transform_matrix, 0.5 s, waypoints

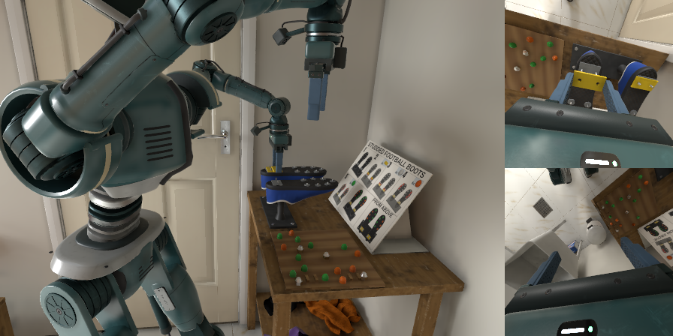R 413 52 487, 0 0 -100, 0 100 0, 110. L 249 492 214, 1 0 -100, -39 92 0, 55. Base. Camera 475 -613 583, -26 91 -32, 96 28 2
right matrix: -1.000 0.000 0.000 0.413 0.000 1.000 0.000 0.052 0.000 0.000 -1.000 0.487; gripper: 0.110
left matrix: -0.922 -0.388 0.005 0.249 -0.388 0.922 -0.001 0.492 -0.004 -0.003 -1.000 0.214; gripper: 0.055
base: 0.000 0.000 0.000

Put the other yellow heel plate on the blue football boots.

right matrix: -1.000 0.000 -0.001 0.413 0.000 1.000 0.000 0.052 0.001 0.000 -1.000 0.487
left matrix: -0.921 -0.389 0.005 0.252 -0.389 0.921 -0.001 0.494 -0.004 -0.003 -1.000 0.178; gripper: 0.045
base: 0.000 0.000 -0.001
